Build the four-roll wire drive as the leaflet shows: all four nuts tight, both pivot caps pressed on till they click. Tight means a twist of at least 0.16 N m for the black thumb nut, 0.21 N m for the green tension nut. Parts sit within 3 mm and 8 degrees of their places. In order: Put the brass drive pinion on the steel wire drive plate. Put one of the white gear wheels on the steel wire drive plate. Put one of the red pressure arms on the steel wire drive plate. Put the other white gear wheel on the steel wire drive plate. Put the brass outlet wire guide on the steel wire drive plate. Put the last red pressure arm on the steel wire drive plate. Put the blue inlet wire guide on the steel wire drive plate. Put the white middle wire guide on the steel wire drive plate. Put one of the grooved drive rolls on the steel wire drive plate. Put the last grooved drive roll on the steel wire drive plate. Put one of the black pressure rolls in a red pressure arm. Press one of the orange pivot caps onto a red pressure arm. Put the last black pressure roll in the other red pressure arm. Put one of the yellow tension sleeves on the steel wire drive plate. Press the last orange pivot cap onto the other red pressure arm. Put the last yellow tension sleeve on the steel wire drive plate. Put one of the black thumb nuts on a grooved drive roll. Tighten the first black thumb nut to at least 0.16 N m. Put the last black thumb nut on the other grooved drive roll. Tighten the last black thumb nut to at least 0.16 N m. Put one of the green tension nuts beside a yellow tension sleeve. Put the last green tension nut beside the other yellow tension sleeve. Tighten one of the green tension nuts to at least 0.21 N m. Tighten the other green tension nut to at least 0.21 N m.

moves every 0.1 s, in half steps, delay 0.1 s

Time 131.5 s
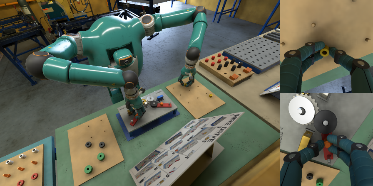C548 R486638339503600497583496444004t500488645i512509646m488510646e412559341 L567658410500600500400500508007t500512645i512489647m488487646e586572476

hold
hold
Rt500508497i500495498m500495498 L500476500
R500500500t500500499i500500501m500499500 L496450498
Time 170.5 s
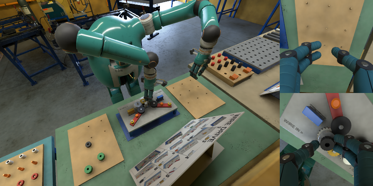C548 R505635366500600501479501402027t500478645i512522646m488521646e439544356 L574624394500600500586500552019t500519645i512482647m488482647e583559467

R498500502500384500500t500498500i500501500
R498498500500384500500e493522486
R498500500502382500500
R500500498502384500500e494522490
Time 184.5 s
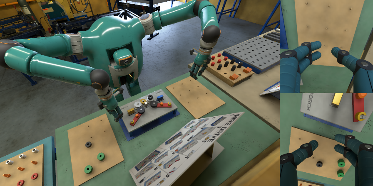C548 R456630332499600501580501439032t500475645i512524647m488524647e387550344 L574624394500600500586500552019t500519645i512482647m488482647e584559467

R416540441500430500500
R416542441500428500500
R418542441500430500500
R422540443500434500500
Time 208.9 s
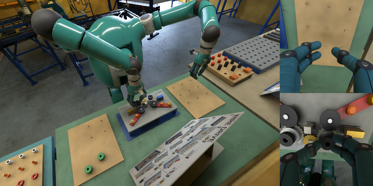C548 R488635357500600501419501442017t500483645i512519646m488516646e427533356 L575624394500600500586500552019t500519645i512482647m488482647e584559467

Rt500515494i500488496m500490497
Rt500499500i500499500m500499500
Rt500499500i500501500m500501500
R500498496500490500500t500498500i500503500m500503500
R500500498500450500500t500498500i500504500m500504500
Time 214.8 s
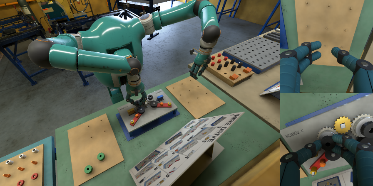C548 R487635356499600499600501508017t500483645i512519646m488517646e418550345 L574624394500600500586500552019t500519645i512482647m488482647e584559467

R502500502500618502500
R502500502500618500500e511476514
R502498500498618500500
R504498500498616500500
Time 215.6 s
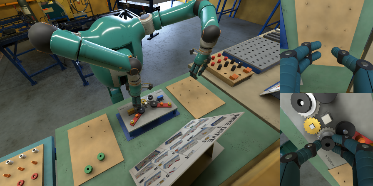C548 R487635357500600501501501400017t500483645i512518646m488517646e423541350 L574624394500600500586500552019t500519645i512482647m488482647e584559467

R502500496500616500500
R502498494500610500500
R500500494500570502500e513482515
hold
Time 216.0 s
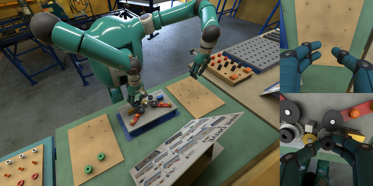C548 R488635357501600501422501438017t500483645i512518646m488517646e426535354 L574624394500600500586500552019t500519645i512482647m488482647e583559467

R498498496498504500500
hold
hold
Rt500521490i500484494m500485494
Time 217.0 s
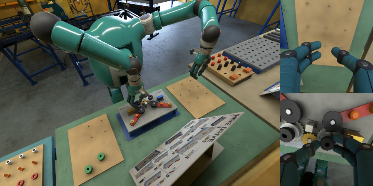C548 R488635357500600501435501424024t500479645i512521646m488520646e426535355 L574624394500600500586500552019t500519645i512482647m488482647e584559467

R498502502500390500500
R498500502500390500500t500498500
R498502500502390500500t500498500e489526482
R500500498502388500500t500498500
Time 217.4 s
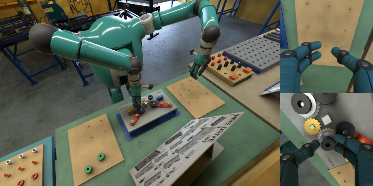C548 R487635357499600501511501401028t500477646i512523646m488522646e423541350 L574624394500600500586500552019t500519645i512482647m488482647e584559467

R500500500500388500500m500501500
R498500500500390500500i500501500e492520488
R498500500502390500500
R500500500502388500500e492518490
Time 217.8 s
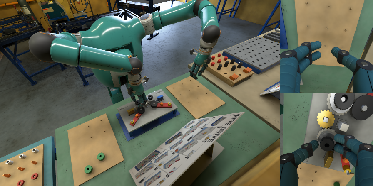C548 R487635357499600500581501441030t500476646i512523646m488523646e421546347 L574624394500600500586500552019t500519645i512482647m488482647e584559467

R500502498502388500500
R500500498500388500500e494516492
R500500498500390498500
R500498500502390498500
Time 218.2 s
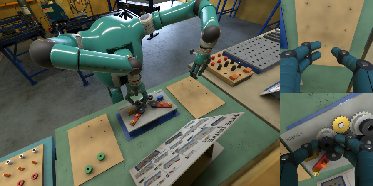C548 R487635357499600499598501520030t500476646i512524646m488523646e419550345 L574624394500600500586500552019t500519645i512482647m488482647e584559467

R500502498500390500500e496516494
R502500498500390500500
R504500500500396500500
R500502500500434500500
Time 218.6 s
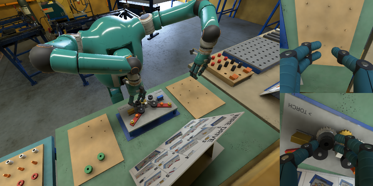C548 R487635356500600499553501585030t500476646i512524646m488523646e418554343 L574624394500600500586500552019t500519645i512482647m488482647e583559467

R500500500500476500500
hold
hold
Rt500504500i500496500m500497500
Rt500505500i500495500m500496500
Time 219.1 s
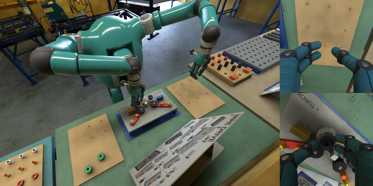C548 R487635356500600499535501594030t500476646i512523646m488523646e417556342 L574624394500600500586500552019t500519645i512482647m488482647e583559467

Rt500505500
Rt500500499i500495500m500496500
Ri500495500m500496500
Rt500499500i500501500m500496501
R500500500500506500500m500496500e502492502
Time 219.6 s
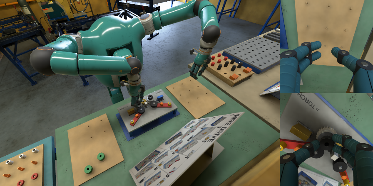C548 R487635356500600499535501594023t500478645i512518647m488518646e417556343 L574624394500600500586500552019t500519645i512482647m488482647e583559467

R498500498500544500500i500501500m500495500e504486504
R496500498498586500500t500505499i500495499m500496499
R496500498498606502500t500513495i500489496m500491496
R498500498500608502500t500520492i500483494m500484493e506482508
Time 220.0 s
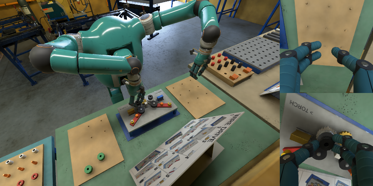C548 R487635356500600498563501578022t500479646i512518647m488517647e418554343 L575624394500600500586500552019t500519645i512482647m488482647e584559467

R498500500500608500500t500525488i500480492m500477490
R498500500498608500500t500525487i500479491m500477489
R498500500500610500500e506480510
R498500502500608500500t500524488
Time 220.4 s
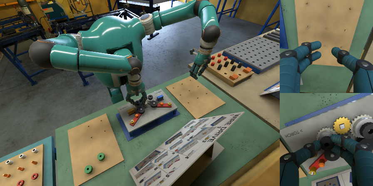C548 R487635356499600499600501509017t500482645i512516646m488516646e419551344 L575624394500600500586500552019t500519645i512482647m488482647e584559467

R500500502500608502500m500478490
R500498502500608502500t500522490i500482493m500479491e508480512
R500498502500610500500t500519491i500484493m500481492
R500500502498610500500t500516493i500486495m500484494
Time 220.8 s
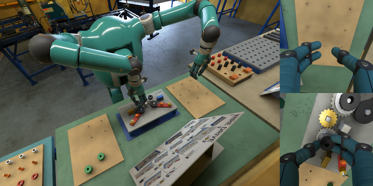C548 R487635357498600501581502442017t500482644i512516646m488516646e421547347 L574624394500600500586500552019t500519645i512482647m488482647e584559467

R500500502500608500500e511476514
R500500502500608500500t500519492i500484494m500482493
R500500500500608502500t500522490i500482493m500479491
R502500500500600502500t500519491i500484494m500481492e513476517
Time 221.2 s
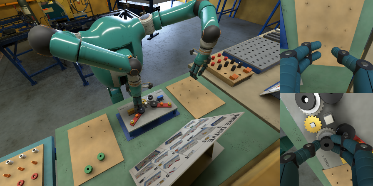C548 R487635357500600501514501401018t500481645i512516646m488516647e422541350 L574624394500600500586500552019t500519645i512482647m488482647e584559467

R502500500500564500500t500522490i500482493m500480491
R500498500500526500500t500525488i500480492m500478490
R498500500500506500500i500482492
R498500502m500477489
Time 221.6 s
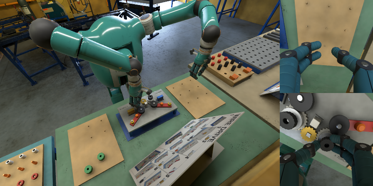C548 R488635357500600502457502410017t500481644i512514646m488516647e424538352 L575624394500600500586500552019t500519645i512482647m488482647e584559467

Rt500519492i500487495m500482493
R498498502t500507498i500495499m500494498
Rt500499500i500501500m500501500
R498498502t500498500i500502500m500502500
R498494500t500497500i500503500m500502500
R494474498500498500500t500496500i500504500m500503500
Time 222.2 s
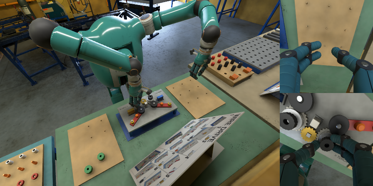C548 R488635357500600501456502410021t500479645i512516646m488519647e424538352 L575624394500600500586500552019t500519645i512482647m488482647e584559467

R490456488500492500500t500493500i500509499m500508499
R470464457500476500500t500495500i500508500m500507499
R449484426500462500500t500498500
R436496409502454500500m500501500e431522475
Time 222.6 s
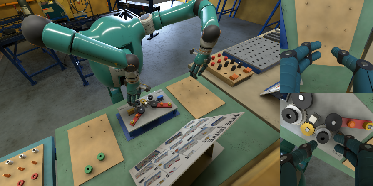C548 R484628353500600501464501407035t500473645i512524646m488525646e418536351 L575624394500600500586500552019t500519645i512482647m488482647e584559467

R436498405500452500500
R436504409500450500500
R436510411500450500500
R436518411500450500500
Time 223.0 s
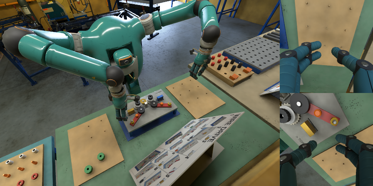C548 R470628333500600502498502400036t500473645i512526646m488526646e403542346 L574624394500600500586500552019t500519645i512482647m488482647e584559467

R436528411500450500500e463534487
R438538412500450500500e473536487
R443544416498452500500
R443550418498452500500
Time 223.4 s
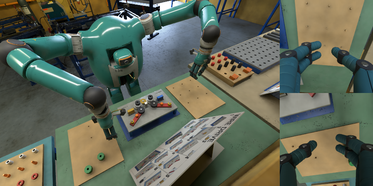C548 R457633314500600502535502406036t500473645i512526646m488526646e394550343 L574624394500600500586500552019t500519645i512482647m488482647e583559467

R447542422498454500500
R455536438500462500500
R468526457500474500500
R485512479498486500500
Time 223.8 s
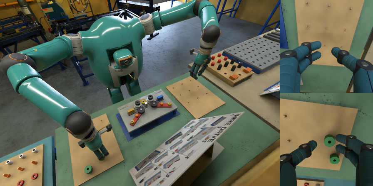C548 R445643297499600501563502422036t500473645i512526646m488526646e391560340 L574624394500600500586500552019t500519645i512482647m488482647e584559467

hold
hold
R500500500500500500500
hold
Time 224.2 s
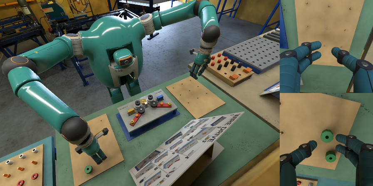C548 R443644295499600501567501426036t500473645i512526646m488526646e390562340 L574624394500600500586500552019t500519645i512482647m488482647e584559467

R500510500t500498500i500502500m500502500
R498526500498500498500e502506498
R498538498498500496500
R498542500i500501500m500501500
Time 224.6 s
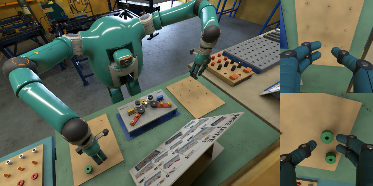C548 R443647295499600500567501426039t500471645i512527646m488527646e390562340 L574624394500600500586500552019t500519645i512482647m488482647e584559467

R498540500
R500528500
R500516500
hold
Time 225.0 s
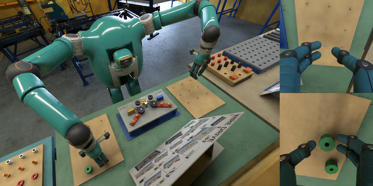C548 R443655294500600500567500426040t500471645i512528646m488528646e391566339 L574624394500600500586500552019t500519645i512482647m488482647e584559467

hold
hold
Rt500504500i500496500m500496500
hold
Rt500504500i500496500m500496500
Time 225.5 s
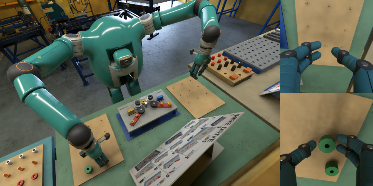C548 R443656294500600500567500426037t500473645i512526646m488526646e391567339 L574624394500600500586500552019t500519645i512482647m488482647e584559467

Rt500504500i500496500m500496500
Rt500504500i500496500m500496500
Rt500504500i500496500m500496500
Rt500504500i500496500m500496500
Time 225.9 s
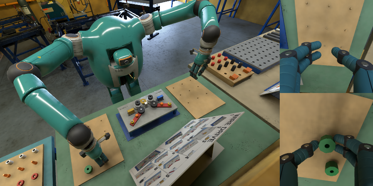C548 R443656294500600500567500426027t500477645i512522646m488522646e391567339 L574624394500600500586500552019t500519645i512482647m488482647e584559467

Rt500499500i500501500m500501500
Rt500510497i500493498m500493498
Rt500520491i500485494m500484494
Rt500527487i500478492m500478492
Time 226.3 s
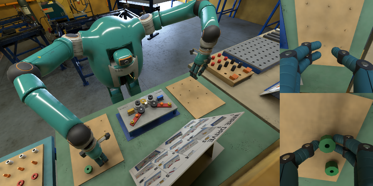C548 R443656294500600500567500426026t500478645i512521646m488521646e391567339 L574624394500600500586500552019t500519645i512482647m488482647e584559467

Ri500479492m500479492
Ri500479492m500479492
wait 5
R500478500
R502454502
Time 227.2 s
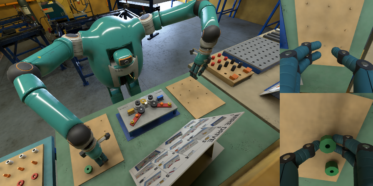C548 R443656294500600500567500426022t500481644i512519646m488520646e391567339 L574624394500600500586500552019t500519645i512482647m488482647e584559467

R516430509e498458508
R533424523e508454510
R554430538e518458509
R568442547e530466507
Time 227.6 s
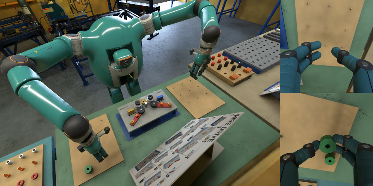C548 R446643297501600500567499426022t500481644i512519646m488520646e391559340 L574624394500600500586500552019t500519645i512482647m488482647e584559467

R576454555e540472504
R578456555500498500500e544474506
R580464557e550476508
R580472559e556480508
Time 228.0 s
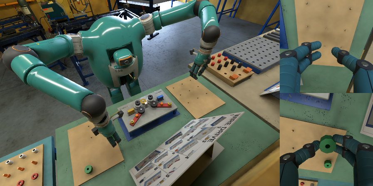C548 R460633307500600500568499426022t500481644i512519646m488520646e398553342 L574624394500600500586500552019t500519645i512482647m488482647e584559467

R582484559e562488507
R584490559
R587494561
R587500561500498500500
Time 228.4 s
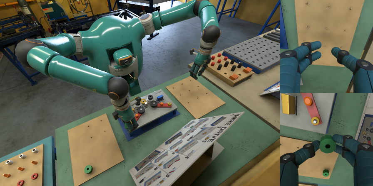C548 R480627321500600500568499427022t500481644i512519646m488520646e411549344 L575624394500600500586500552019t500519645i512482647m488482647e583559467

R587500561e575500519
R585500561e577498525
R585500561e577504529
R587498561e575510531
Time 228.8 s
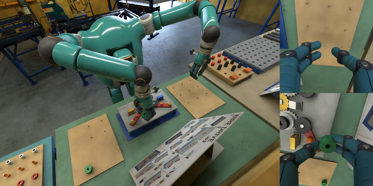C548 R499627334500600500569500427022t500481644i512519646m488520646e428550348 L574624394500600500586500552019t500519645i512482647m488482647e584559467

R587500561500498498500e578512537
R584502559
R584498559
R576504557
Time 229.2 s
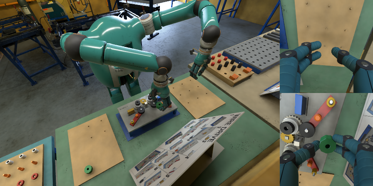C548 R517627347500600500569499428022t500481644i512519646m488520646e445552356 L575624394500600500586500552019t500519645i512482647m488482647e583559467

R554514540
R531520521
R512516508
hold
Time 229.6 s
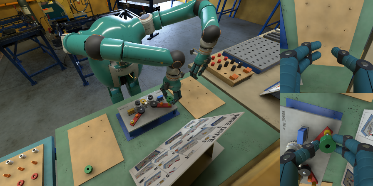C548 R529629355500600500569500428022t500481644i512519646m488520646e456558363 L575624394500600500586500552019t500519645i512482647m488482647e583559467

hold
hold
R500506500t500524489i500479491m500478491
R502512500
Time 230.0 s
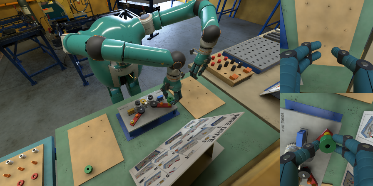C548 R530630356501600500569499428022t500481644i512519646m488520646e457559363 L574624394500600500586500552019t500519645i512482647m488482647e583559467

R502514500
R500512500
hold
hold
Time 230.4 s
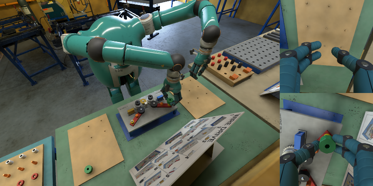C548 R530633356501600500569499428022t500481644i512519645m488519646e457560363 L574624394500600500586500552019t500519645i512482647m488482647e584559467

hold
R500502500
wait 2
R500502500500506500500e504496504
R502502500500542500500e506492508
R502502500500580500500
R502502500500600500500e506490510
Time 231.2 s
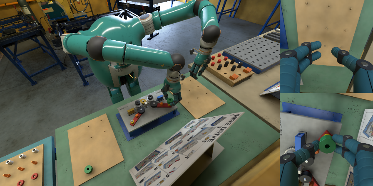C548 R530633356501600499560499420022t500481644i512519645m488519646e457559364 L574624394500600500586500552019t500519645i512482647m488482647e583559467

R502502498500604500500
R502502498500604500500e509488514
R502502498500604500500
R502502498500604500500
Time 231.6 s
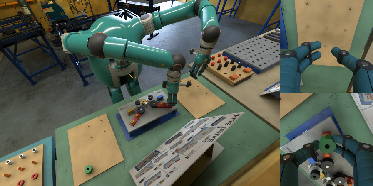C548 R531633356501600499489500401022t500480644i512519645m488519646e459557366 L574624394500600500586500552019t500519645i512482647m488482647e583559467

R502502498500602500500e509490514
R502502498500604500500
R500502498498596500500
R500502498498560500500
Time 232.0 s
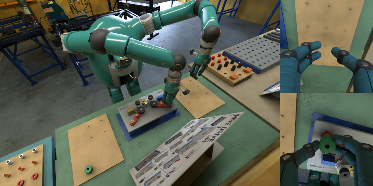C548 R531633356500600500429500429022t500480644i512519645m488519646e460555369 L574624394500600500586500552019t500519645i512482647m488482647e583559467

R500502498500522500500
hold
hold
Rt500513496i500489497m500489497 Lt500508500i500492500m500492500
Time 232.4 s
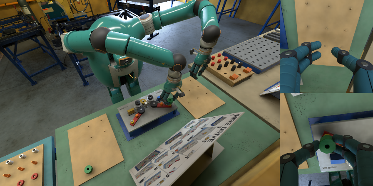C548 R531633356500600499409500460022t500480644i512519645m488519646e461554370 L574624394500600500586500552019t500519645i512482647m488482647e583559467

Rt500501500i500499500m500499500 Lt500509500i500491500m500491500
R500500500t500499500i500501500m500501500
R500498500t500498500i500503500m500502500
R500480500t500497500i500504500m500503500
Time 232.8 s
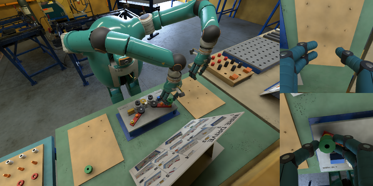C548 R531633356500600499409500460026t500478645i512521646m488521646e461554370 L574624394500600500586500552036t500527645i512474647m488474647e583559467

R496460494500496500500t500494500i500506500m500506500e494474504 L498500498
R471456477500480500500t500494500m500506500 L481500485
R442466458500464500500i500504500 L461502468
R424480441500454500500 L436502445e489496436
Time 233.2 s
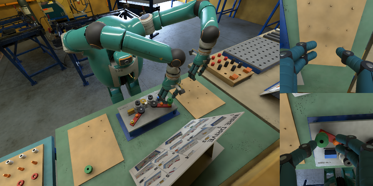C548 R527626353500600499413500451037t500472645i512526646m488526646e458549369 L572624392500600500586500552037t500528645i512473647m488473647e583559465

R417494435502448500500 L419502431e483494417
R415502437502448502500m500501500 L413502427
R415502437500448502500e424494455 L413504427
R417498437500446500500e424494461 L415502427
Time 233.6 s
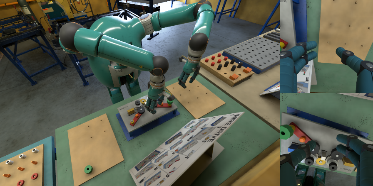C548 R509624339500600499437500422040t500471645i512528646m488528646e442544357 L555625377500600500586500552037t500528645i512473647m488473647e580558449

R417498437502446500500e425500465 L413502427
R415506437502448502500e427508465 L415506429
R417498435500448500500e425506471 L421504433
R415502437500446500500e427512475 L446520456
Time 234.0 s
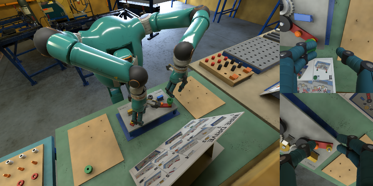C548 R491624325501600500473500404040t500471645i512528646m488528646e425544349 L537625361500600500586499552037t500528645i512473647m488473647e571559429

R417502437500446500500e429514479 L475530479
R417508439500448500500e435516483 L494536494
R417518439500446502500 L500538500
R419520437500446500500 L500518498
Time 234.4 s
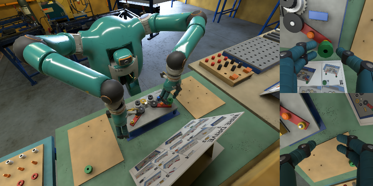C548 R472626312501600500512500401040t500471645i512528646m488528646e409547344 L531632357500600500586500552037t500528645i512473647m488473647e566562421

R419530439500446500500
R422536441500446500500
R424538441500446500500e464532491
R424542441500448500500e468532493
